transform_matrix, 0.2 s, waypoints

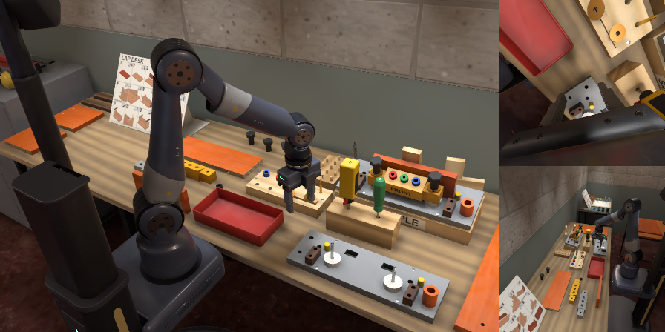R 352 -225 127, 0 -1 -100, 95 -31 1, 64. Base. Camera -488 -740 899, 65 53 -55, 58 -81 -9
matrix: 0.314 0.949 0.004 0.352 0.949 -0.314 -0.006 -0.225 -0.005 0.006 -1.000 0.127; gripper: 0.064
base: 0.000 0.000 0.000

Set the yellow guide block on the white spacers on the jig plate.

matrix: 0.211 0.977 -0.002 0.377 0.977 -0.211 0.003 -0.109 0.003 -0.003 -1.000 0.127
